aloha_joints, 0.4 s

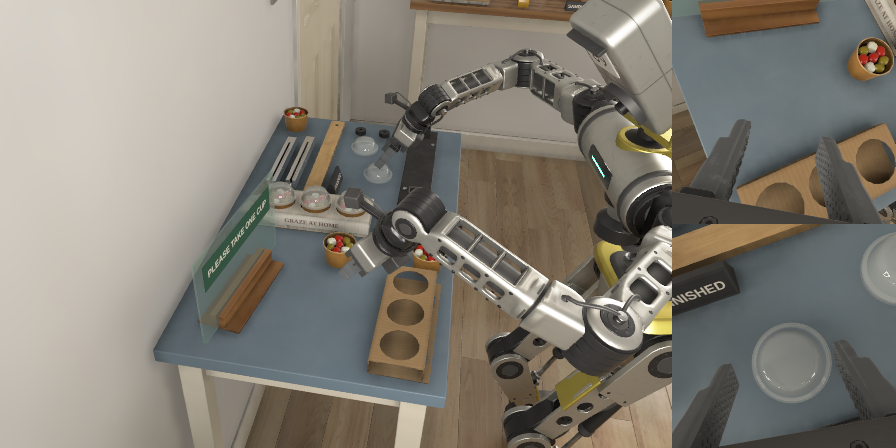R joints 72 77 -79 112 -123 66 57, 491 -389 65, 53 -14 -84, -26 -97 0, 72. L joints 90 51 -71 85 -83 75 -9, 566 218 214, 37 -44 -82, -70 -71 6, 50. Torso joints 373. Base. Camera 599 1027 909, 1 -80 -60, -100 -2 2
[1.565, 0.895, -1.236, 1.488, -1.440, 1.312, -0.162, 0.46, 1.263, 1.337, -1.379, 1.947, -2.151, 1.145, 0.994, 0.66, 0.373, 0.000, 0.000, 0.000]

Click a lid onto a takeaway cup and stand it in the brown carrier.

[1.565, 0.895, -1.236, 1.488, -1.440, 1.312, -0.162, 0.46, 1.192, 1.290, -1.408, 1.868, -2.218, 1.056, 1.014, 0.66, 0.373, 0.000, 0.000, 0.000]
